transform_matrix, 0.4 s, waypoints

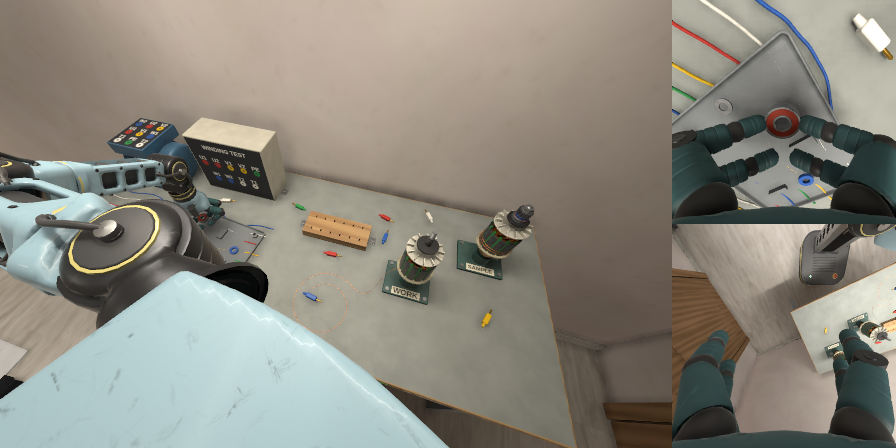R 272 -386 590, 0 0 -100, 0 100 0, 112, tips 19 -66 131, 19 66 131, -19 66 131, -19 -66 131. L 168 641 30, 0 0 -100, 96 -27 0, 26, tips 19 20 109, 19 -23 109, -19 -13 106, -19 13 106. Base. Head 42 54. Camera 105 51 645, 44 39 -81, 67 -74 0
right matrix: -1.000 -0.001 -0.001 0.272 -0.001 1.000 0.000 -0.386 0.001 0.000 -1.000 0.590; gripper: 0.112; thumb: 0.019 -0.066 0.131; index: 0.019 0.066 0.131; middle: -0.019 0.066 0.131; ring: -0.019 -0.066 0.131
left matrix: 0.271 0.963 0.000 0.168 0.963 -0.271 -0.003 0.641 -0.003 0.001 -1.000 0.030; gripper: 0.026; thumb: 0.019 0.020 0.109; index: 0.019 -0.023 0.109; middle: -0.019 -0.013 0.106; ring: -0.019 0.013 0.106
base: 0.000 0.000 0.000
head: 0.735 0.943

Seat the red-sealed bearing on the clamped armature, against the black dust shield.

right matrix: -1.000 -0.001 -0.001 0.272 -0.001 1.000 0.001 -0.387 0.001 0.001 -1.000 0.590
left matrix: 0.271 0.963 -0.001 0.227 0.962 -0.271 -0.006 0.513 -0.006 0.001 -1.000 0.093; gripper: 0.011; thumb: 0.019 0.016 0.107; index: 0.019 -0.016 0.106; middle: -0.019 -0.012 0.106
head: 0.733 0.942
